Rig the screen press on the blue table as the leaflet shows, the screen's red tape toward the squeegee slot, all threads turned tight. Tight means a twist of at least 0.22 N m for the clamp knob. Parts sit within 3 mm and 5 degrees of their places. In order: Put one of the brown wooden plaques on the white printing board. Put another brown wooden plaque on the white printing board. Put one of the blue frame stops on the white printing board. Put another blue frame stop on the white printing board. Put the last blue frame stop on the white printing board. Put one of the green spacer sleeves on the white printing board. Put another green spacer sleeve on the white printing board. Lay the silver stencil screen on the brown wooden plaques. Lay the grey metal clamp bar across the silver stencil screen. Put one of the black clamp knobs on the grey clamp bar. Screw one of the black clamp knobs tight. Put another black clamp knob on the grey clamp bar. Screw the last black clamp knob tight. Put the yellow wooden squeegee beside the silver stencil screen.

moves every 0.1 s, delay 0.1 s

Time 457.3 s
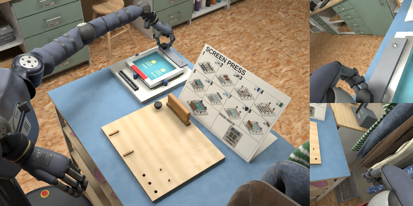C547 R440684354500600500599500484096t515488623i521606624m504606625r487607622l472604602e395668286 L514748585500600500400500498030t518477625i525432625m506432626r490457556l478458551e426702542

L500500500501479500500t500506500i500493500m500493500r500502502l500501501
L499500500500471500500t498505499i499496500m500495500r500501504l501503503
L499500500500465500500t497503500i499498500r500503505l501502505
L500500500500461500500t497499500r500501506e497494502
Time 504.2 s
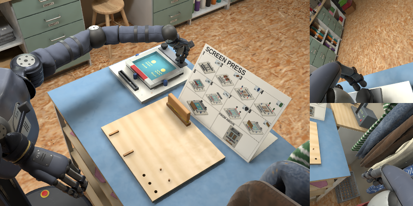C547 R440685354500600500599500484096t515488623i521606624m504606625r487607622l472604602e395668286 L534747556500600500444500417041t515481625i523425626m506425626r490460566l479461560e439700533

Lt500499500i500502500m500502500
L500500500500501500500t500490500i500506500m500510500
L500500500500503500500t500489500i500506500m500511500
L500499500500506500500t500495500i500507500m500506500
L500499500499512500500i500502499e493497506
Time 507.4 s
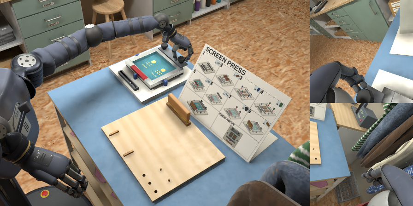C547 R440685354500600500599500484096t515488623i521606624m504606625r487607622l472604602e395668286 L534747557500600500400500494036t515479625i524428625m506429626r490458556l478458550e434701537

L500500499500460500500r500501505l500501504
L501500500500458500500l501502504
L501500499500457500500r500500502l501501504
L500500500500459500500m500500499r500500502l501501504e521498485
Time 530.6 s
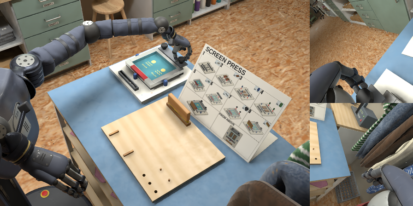C547 R440685354500600500599500484096t515488623i521606624m504606625r487607622l472604602e395668286 L534748557500600500401500489028t517475624i524432625m506432625r490459562l479460556e432698538

L500499500500535500500r500500497l500500498
L500499500500523500500
L500499500500509499500r500499497l500499498
Lt499485496i499507498m500508497l500499498
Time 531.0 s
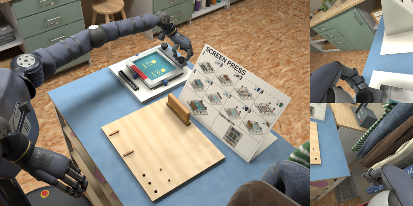C547 R441685354500600500599500484096t515488623i521606624m504606625r487607622l472604602e395668286 L534748556500600500403500523028t516475625i524432625m506433625r490459559l479460554e439700533

Lt499488497i499505499m500506498r500499498l500499498
Lt499490498i499504499m500505499
L500499500500498500500t500496499i500502499m500502499l501500500
L500500500500495500500t500501500i500499500m500499500r500500501l500500501
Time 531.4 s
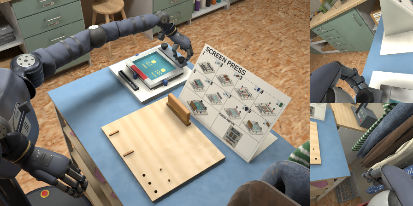C547 R440685354500600500599500484096t515488623i521606624m504606625r487607622l472604602e395668286 L534748556500600500402500521029t516476625i524432625m506432626r490458557l478459552e439700533

L500500500500489500500t500502500i500498500m500498500
L499500500500481500500t500502500i500497500m500497500
L499500500500472500500t500503500i500496500m500496500
L500500500500465500500t500504500i500496500m500495500r500501503l500500502
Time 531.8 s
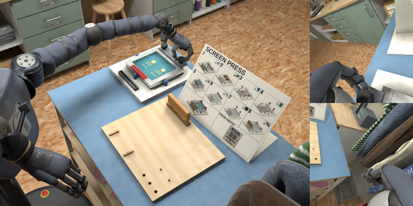C547 R440685354500600500599500484096t515488623i521606624m504606625r487607622l472604602e395668286 L534748557500600500400500500034t516478625i524429625m506430626r490458558l478459553e435700537

L500500499500461500500t500503500r500502503
L500500499500459500500r500502504l501502503
L501499499500458500500r500501503l501501504e513495492
L501500499500457500500t499500500l500501502
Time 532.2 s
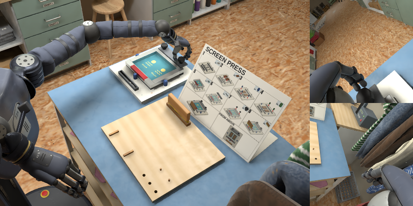C547 R440685354500600500599500484096t515488623i521606624m504606625r487607622l472604602e395668286 L534748557500600500416500445041t516481625i524426625m506425626r490461562l478460556e432698539

L500499500500465500500r500500502l500500502
L500500500500482500500r500500502l500500502
hold
hold
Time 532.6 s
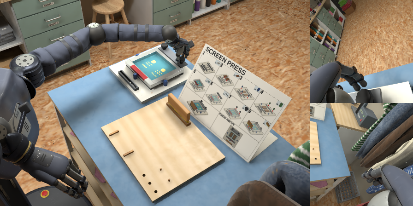C547 R441685354500600500599500484096t515488623i521606624m504606625r487607622l472604602e395668286 L534747556501600500444500417041t515481625i524426625m506425626r490461565l478461559e438697534

Lr500499501
hold
Ll501501500
L500501499
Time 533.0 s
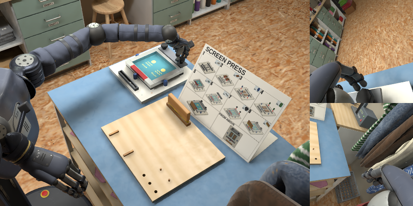C547 R440685354500600500599500484096t515488623i521606624m504606625r487607622l472604602e395668286 L534748556500600500444500417041t515481625i524426625m506425626r490460566l478461559e438697534

hold
hold
hold
L500499500500501500500t500491500i499508500m500509500
L500499500500503500500t500497499i499501500m500502499
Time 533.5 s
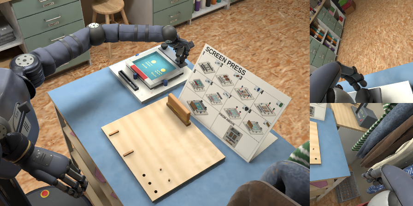C547 R440685354500600500599500484096t515488623i521606624m504606625r487607622l472604602e395668286 L534748556500600500444500417041t515481625i524426625m506425626r490460566l479461559e438697534

L500500500500506500500t501491499i499504500m500504499r500500499l500499499
L500500500500512500500t501500500i500505500r500500501l500500501
L500500500500527500500t500501500i500505500m500499500
L499500501500540500500t499500500i501500500m500500501r500500501l500500501
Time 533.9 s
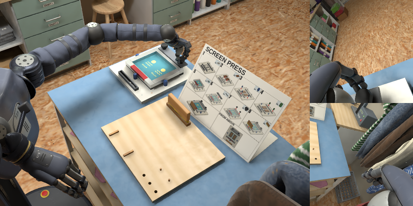C547 R440685354500600500599500484096t515488623i521606624m504606625r487607622l472604602e395668286 L534748556500600500427500432032t516477624i524432626m506430625r490460566l479461560e435698537

L499500501500543500500t499492498i500502499m500503499r500500499l500500499e486498510
L499499500500540500500t501485497i499506498m500507498r500500497l500500497
L500498500500538499500t501483496i499509498m500508498l501500497
L501499500499538499500m500507498r500500497
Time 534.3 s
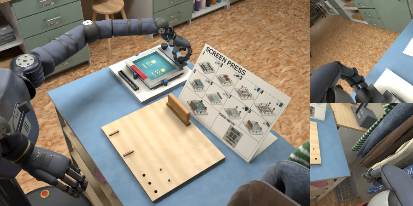C547 R440685354500600500599500484096t515488623i521606624m504606625r487607622l472604602e395668286 L534748556499600501402499479029t516475624i524431625m506431625r490460565l479461558e432697539

L501499500499537500500t500484496i499510498m500507498r500500497l501499497
L500499499500525500500r500500497
L500499499500510499500r500500497
Lt500483496r500500497l500500498
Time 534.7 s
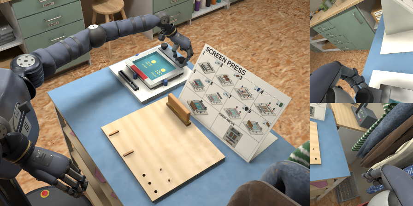C547 R441685354500600500599500484096t515488623i521606624m504606625r487607622l472604602e395668286 L534748557500600500403500522029t516475624i524432625m506432625r490460561l479460555e438700534

hold
Lr500499497l500500498
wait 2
L500498500r499499499l500499499
hold
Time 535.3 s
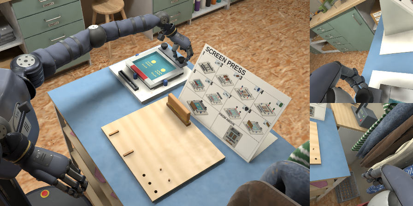C547 R440685354500600500599500484096t515488623i521606624m504606625r487607622l472604602e395668286 L534748557500600500403500522029t516475624i524432626m506432625r490459557l479459552e439700534

hold
L500498499500498500500t500490498i499505499m500504499
L500498499500495500500t500498500i500501500m500501500
L500498500500488500500t500501500i500499500m500499500
L500498500500480500500t501502500i500497500m500497500
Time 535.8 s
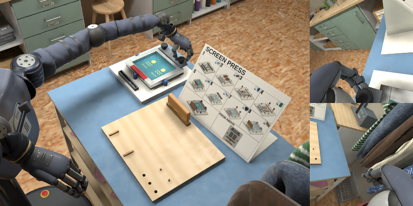C547 R441685354500600500599500484096t515488623i521606624m504606625r487607622l472604602e395668286 L534748556500600500401500517031t515477625i524431626m506431625r490459557l479459552e438699534

L499499500500471500500t501503500i500496500m500496500
L500500499500465500500t501504500i500494500m500495500r500501502l500501501
L500501499500461500500t500503500i500496500m500497500r500501504l500500503
L500501500500459500500l500501503
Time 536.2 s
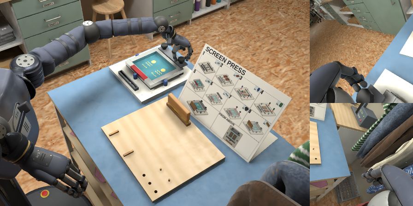C547 R440684354500600500599500484096t515488623i521606624m504606625r487607622l472604602e395668286 L534748556500600500407500465040t516481625i524425626m506426625r490460559l478460553e431698539

L501500500500458500500r500499505e513495491
L501500499500457500500r500500505l501502503
L500499500500467500500l501502503
L500500500500484500500r500500502
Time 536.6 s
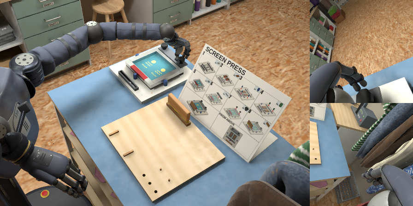C547 R440685354500600500599500484096t515488623i521606624m504606625r487607622l472604602e395667286 L534747556500600500441500419041t516481625i524425626m506426625r490460564l479462557e438696534

Lr500500502l500500502
Lr500500501
L499500500
Ll500499501
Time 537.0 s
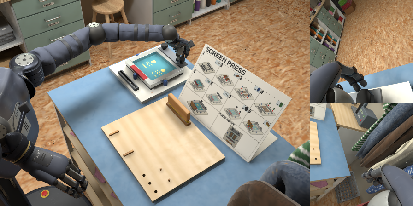C547 R440685354500600500599500484096t515488623i521606624m504606625r487607622l472604602e395667286 L534747557500600500444500417041t516481625i524425626m506426625r490460566l479462559e438697534

hold
L499501500
L499501500
hold
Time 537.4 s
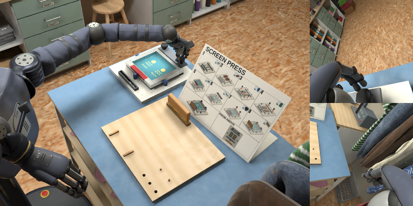C547 R440685354500600500599500484096t515488623i521606624m504606625r487607622l472604602e395667286 L534748556500600500444500417041t516481625i524425626m506426625r490460566l478461559e438697534

hold
Lt499499500i499502500m500501500
L500500500500501500500t499490500i499506500m500509500
L500500500500502500500t500489500i500506500m500510500
L500500500500506500500t500495500i500506500m500505500
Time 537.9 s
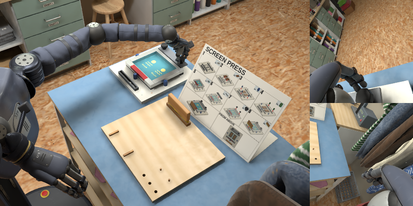C547 R440685354500600500599500484096t515488623i521606624m504606625r487607622l472604602e395667286 L534748556500600500443500418031t515476625i524430626m507431626r490460566l478461559e438697534

L500500500500512500500t500501499i500506499m500500499
L500501500500527500500t500493498i500503499m500504498
L500500499500541500500t500486497i499505499m500507498r500500498l501500498
L499499499500543500500t501480495i499507498m500509497r500500497
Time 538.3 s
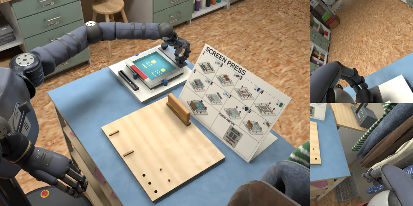C547 R440685354500600500599500484096t515488623i521606624m504606625r487607622l472604602e395667286 L534748556499600500416500445030t515476624i524431626m506431625r490460566l478461559e433697538

L500499500500540499500t501480495i499509498m499510497l501499497
L500500500500538499500t500482495r500500497
L500499500500537500500r500500497l501500498
L500499500500537500500m500510497l500500498
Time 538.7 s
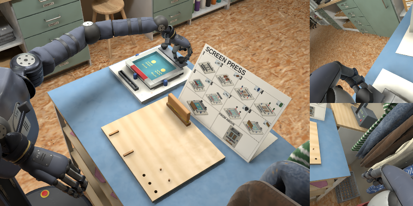C547 R440685354500600500599500484096t515488623i521606624m504606625r487607622l472604602e395667286 L534748556500600500400500500028t516475624i524431626m506432625r490460562l479460556e434699537

L500499500500526499500r500500497l500500498
L500499499
Lt500483496i499508498m500509497r500499497l500499498
Lt499487497i499506499m500507498l500499498
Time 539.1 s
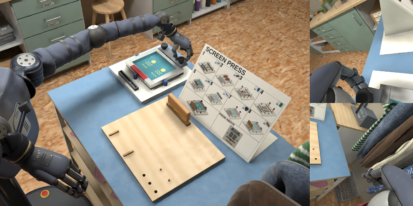C547 R440685354500600500599500484096t515488623i521606624m504606625r487607622l472604602e395667286 L534748556500600500403500522028t515475624i524432626m506432626r490460559l479460554e438700534

Lr500499498l500499498
Lr500499498l500499498
Lt500486497
L500499500
Li499506498r499499499
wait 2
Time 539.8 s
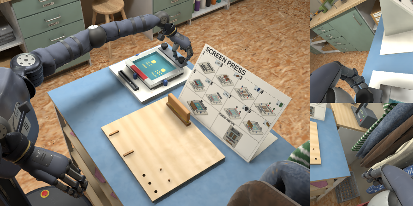C547 R440685354500600500599500484096t515488623i521606624m504606625r487607622l472604602e395667286 L534748556500600500403500522029t515475625i524432625m506432626r490458556l478458551e438700534

L500499500500499500500t500491498i500503499m500504498
L500499500500495500500t500499500i500501500m500501500
L500499500500488500500t500501500i500499500m500499500e489495510
L500499500500480500500t500502500i500497500m500497500
L499500500500472500500t501503500i500496500m500496500
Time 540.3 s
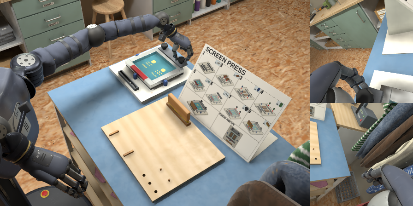C547 R440685354500600500599500484096t515488623i521606624m504606625r487607622l472604602e395668286 L534748556500600500401500514031t514477625i524431625m506431626r490458556l478458551e436699535

L499500500500466500500t501505500i500494500m500494500r500501502l500501501
L500500499499462500500t500504500i500496500m500496500
L501500499499459500500t500502500r500502506l501502505
L501500499500458500500r500501504l501501503
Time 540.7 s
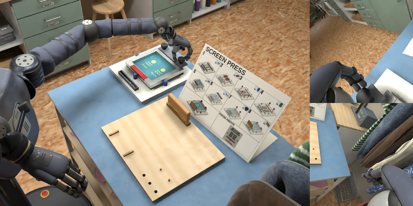C547 R440684354500600500599500484096t515488623i521606624m504606625r487607622l472604602e395668286 L534748557500600500406500466041t515481625i524425625m506425626r490458557l478459552e431697539

L500500500500457500500l501501506
L500499500500465500500t500499500r500500502
L500499500501482500500l500501504
Lr500500502l500500502
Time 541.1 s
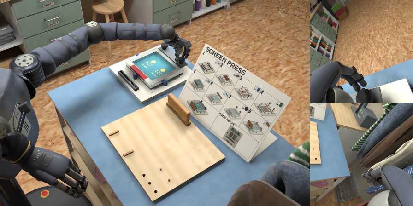C547 R441685354500600500599500484096t515488623i521606624m504606625r487607622l472604602e395668286 L534747556501600500443500418042t515481625i524425625m506425626r490460562l479461558e438696534

Lr500500502
Lr500500502
Lr500500502
Lr500500502
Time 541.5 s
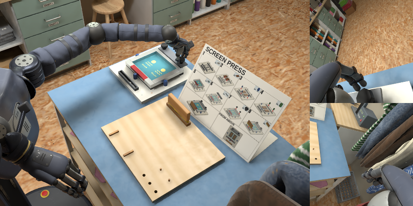C547 R440684354500600500599500484096t515488623i521606624m504606625r487607622l472604602e395668286 L534747557501600501444501417041t515481625i524425625m506425626r490460565l478461559e438696534

L500501500
L500502500
hold
hold
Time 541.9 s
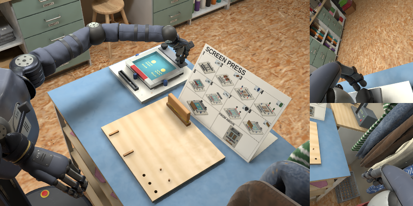C547 R440685354500600500599500484096t515488623i521606624m504606625r487607622l472604602e395668286 L534748557500600501444501417041t515481625i524425625m506425626r490460566l478461559e438697534

hold
L500499500499501500500t500494500i500509500m500509500
L500499500499503500500i500511500m500511500
L500499500500506500500t500494500i500507500m500506500
L500500500500512500500t500498499i500501500m500502499
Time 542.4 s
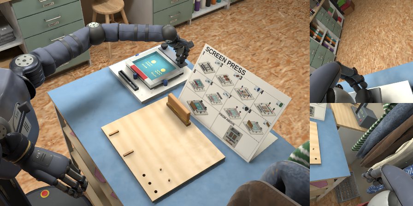C547 R440685354500600500599500484096t515488623i521606624m504606625r487607622l472604602e395668286 L534748556500600500442500418031t515477625i524431626m506431626r490460566l478461559e438697534

L499500499500527500500t500491498i499503499m500504498r500500499l501500499e485497512
L499500499500540500500t501485496i499507498m500507497r500500497l501500497
L499500500500543500500t501481495i499509497m500509496
L500499500500540500500i499510497m500510496r500500497
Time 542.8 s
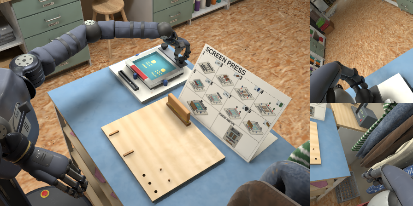C547 R440685354500600500599500484096t515488623i521606624m504606625r487607622l472604602e395668286 L534748556500600500417500445029t516476624i524431626m506432626r490460565l479461558e433696538

L500499500500538499500t500483496r500500497l501500498
L500499500500538499500l501500498
L500499500500537500500r500500497l500500498
L500499500500525500500r500500497l500500498
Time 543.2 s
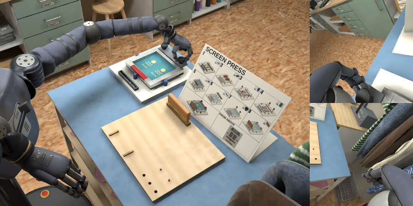C547 R440685354500600500599500484096t515488623i521606624m504606625r487607622l472604602e395668286 L534748556500600500400500500028t516475624i524432625m506432625r490460561l479460555e434698537

L500499499500510499500
Lt499482495m500509497r500499497l500499498
hold
hold
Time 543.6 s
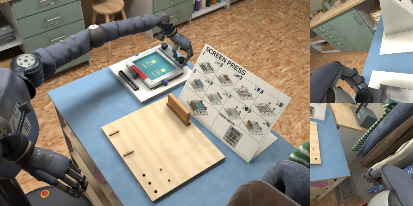C547 R441685354500600500599500484096t515488623i521606624m504606625r487607622l472604602e395668286 L534748556500600500403500522028t516475624i524432625m506432625r490460559l479460553e439699533

Lr500499499l500499499
hold
L500498500
Lr500499499l500499499
L500498500
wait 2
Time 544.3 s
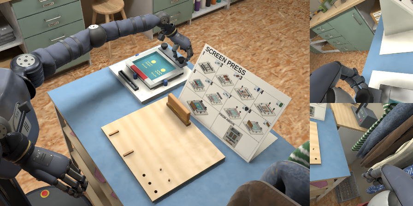C547 R440685354500600500599500484096t515488623i521606624m504606625r487607622l472604602e395668286 L534748556500600500402500522028t515475624i524433625m506432625r490458556l478458551e439699533

L500498500500499500500t500489498i499505499m500506498
L500498500500495500500t500498500i500501500m500501500
L500498500500488500500t500501500i500499500m500499500
L499498500500480500500t500502500i500497500m500497500
L499499500500472500500t501503500i500496500m500496500
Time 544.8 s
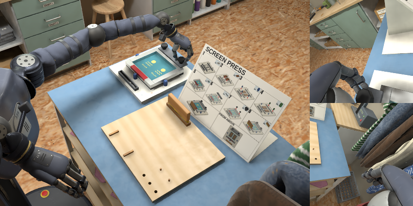C547 R441685354500600500599500484096t515488623i521606624m504606625r487607622l472604602e395668286 L534748556500600500400500509032t515478625i525432625m506431626r490458556l478458551e435699537

L499500500500466500500t501504500i500495500m500494500r500501502l500501501
L500501499500462500500t500503500m500496500r500503503l501503503e495492504
L501501499500460500500i499497500r500501506l500501503
L501500499500458500500i499499500r500501504l501501505
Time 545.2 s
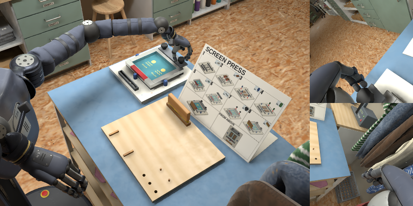C547 R440685354500600500599500484096t515488623i521606624m504606625r487607622l472604602e395668286 L534748557499600500409500459040t515481625i525426625m506425626r490460558l478460553e432696539

L500500500500456500500r500500503l501501504
L500500500500465500500r500500502l500501502
L500500500500483500500r500500502l500500502
Lr500500502l500500502
